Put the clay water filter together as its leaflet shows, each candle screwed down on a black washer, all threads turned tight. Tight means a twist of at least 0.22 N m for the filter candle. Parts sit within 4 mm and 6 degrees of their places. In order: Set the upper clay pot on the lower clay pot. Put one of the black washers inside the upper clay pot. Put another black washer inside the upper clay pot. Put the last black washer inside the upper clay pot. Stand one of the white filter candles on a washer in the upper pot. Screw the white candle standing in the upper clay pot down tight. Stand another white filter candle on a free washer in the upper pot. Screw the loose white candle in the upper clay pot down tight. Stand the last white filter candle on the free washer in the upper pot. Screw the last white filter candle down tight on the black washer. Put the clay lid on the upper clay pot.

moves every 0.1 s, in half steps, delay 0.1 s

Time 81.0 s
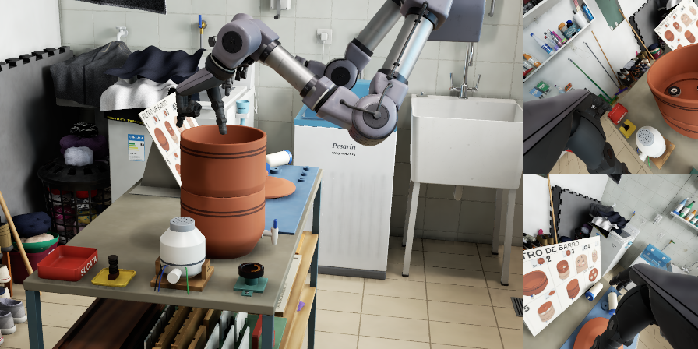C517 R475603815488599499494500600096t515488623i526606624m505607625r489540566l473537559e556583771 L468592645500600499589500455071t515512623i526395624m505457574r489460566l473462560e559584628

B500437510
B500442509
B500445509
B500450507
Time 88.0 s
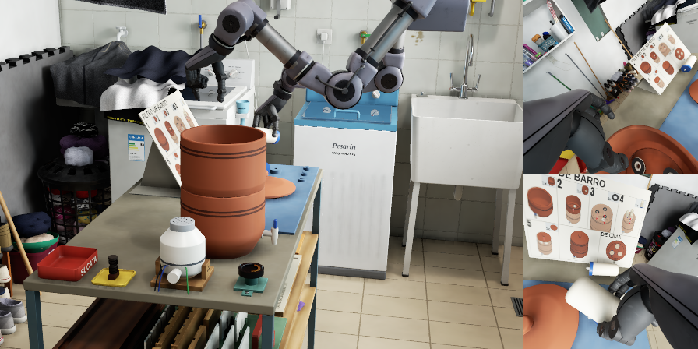C517 R505649857506591459419528551043t514518624i523576626m505576625r488543556l472540551e603596846 L466590714506600502586496449041t515492625i524416626m505457574r489460566l473462560e550582707

R456450410469488501500 L478490557505512494500
R455452411469488501500 L478490554505512494500
R455454411469488504500 L480490555505514494500
R454454410469488504500 L480488555507514495500
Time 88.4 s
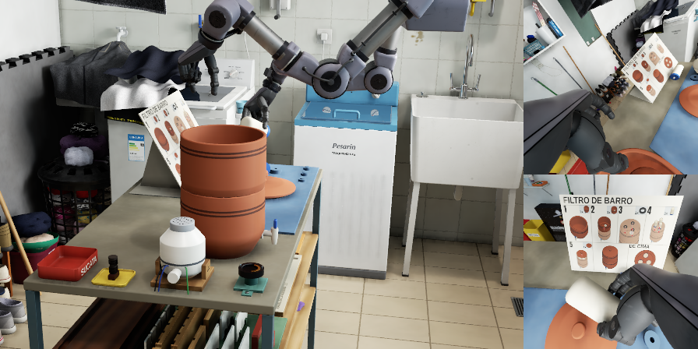C517 R495638834510578439414538534043t514518624i523576626m505576625r488543556l472540551e591597838 L461587727512599505580493440041t515492625i524416626m505457574r489460566l473462560e541575718

R455456414469488504500t506538487 L481488554507512495500
R452454412466490504500 L478486557506512492500
R454458413466490504500 L480486555506512492500
R451458410466490504500 L482486555508514493500
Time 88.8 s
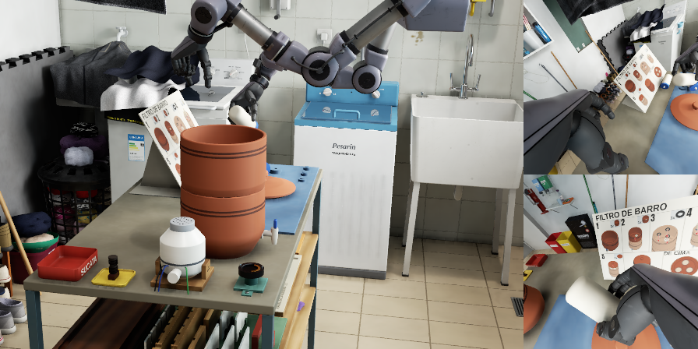C517 R487629817513565425411541520043t515518624i523576626m505576625r488543556l472540551e583595833 L457585738517598507574492433041t515492625i524416626m505457574r489460566l473462560e537570723

R450458412465490506500 L482486555507514495500
R450458415465492506500 L482484555507512495500
R448458414462492506500 L483484558508512493500
R445460414462492506500 L482484555509514495500
